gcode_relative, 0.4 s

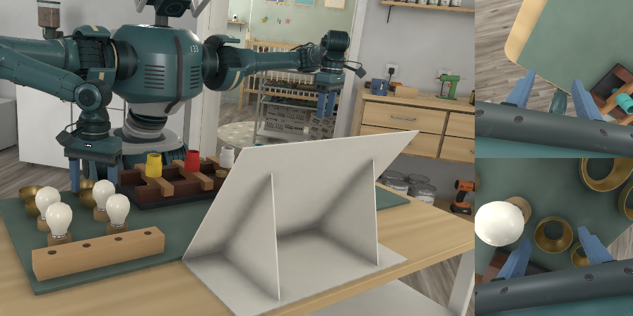R 367 -314 49, 0 0 -100, -71 -71 0, 72. L 362 387 190, 0 0 -100, 34 -94 1, 56. Base. Camera 1290 -630 444, -76 58 -30, 58 81 10

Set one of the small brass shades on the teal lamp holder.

T1 G91 G1 X0.0 Y0.4 Z-16.7
